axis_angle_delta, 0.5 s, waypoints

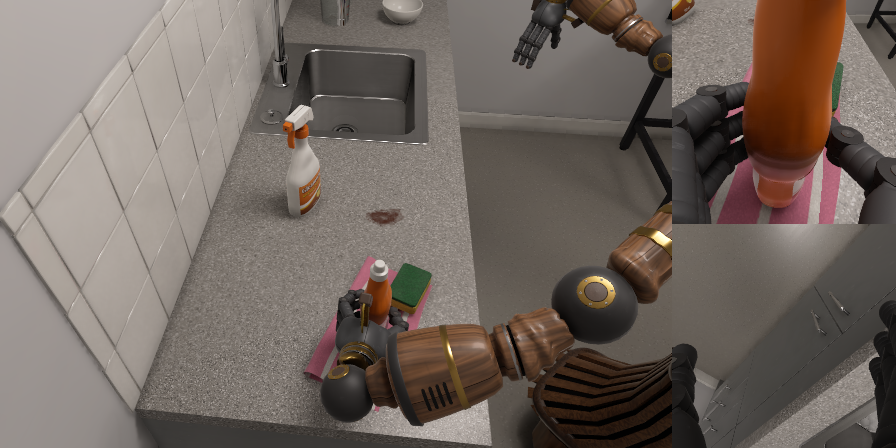R 699 -236 166, 0 0 -100, 0 100 0, 126, tips 0 -75 145, 23 74 147, 0 74 147, -23 74 147. L 375 672 102, 54 -73 -42, -81 -59 0, 43, tips 0 32 145, 23 -29 146, 0 -29 147, -23 -27 147. Camera 8 1060 878, 54 -44 -72, -63 -78 0

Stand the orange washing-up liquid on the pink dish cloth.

right position: 0.0 0.0 0.0
left position: 0.0 -0.1 0.0; gripper: 5.5; thumb: 0.0 0.8 0.0; index: 0.0 -0.7 0.0; middle: 0.0 -0.7 0.0; ring: 0.0 -0.9 0.0
